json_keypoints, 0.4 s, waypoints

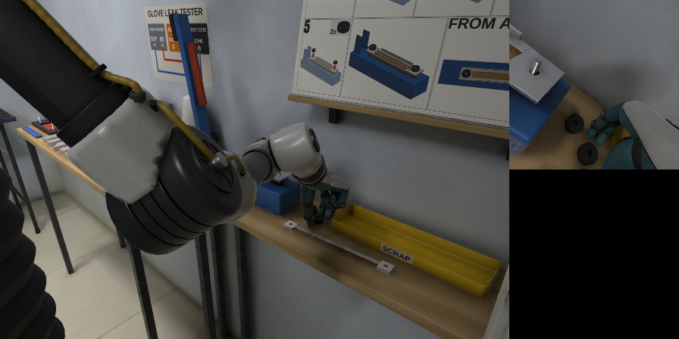R 413 -551 17, 0 0 -100, 77 -64 0, 37, tips 15 21 124, 24 73 126, 6 72 125, -10 40 59, -22 40 54. Base. Camera -237 -477 424, 91 9 -41, 8 -100 -3
{"arm": {"points": [413.4, -551.4, 136.9, 391.0, -533.4, 17.0, 435.0, -569.6, 16.8], "thumb": [14.9, 20.7, 124.4], "index": [23.8, 73.1, 125.6], "middle": [6.4, 72.1, 124.8], "ring": [-9.8, 40.5, 58.8], "little": [-21.6, 40.3, 54.1]}, "base": [0.0, 0.0, 0.000]}

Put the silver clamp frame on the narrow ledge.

{"arm": {"points": [413.6, -551.5, 138.2, 390.8, -533.1, 18.3, 435.5, -569.9, 18.1], "thumb": [15.0, 19.7, 124.4], "index": [23.7, 73.8, 125.6], "middle": [6.3, 72.9, 124.8], "ring": [-9.9, 41.5, 63.7], "little": [-21.0, 38.5, 57.8]}, "base": [0.0, -0.1, 0.000]}
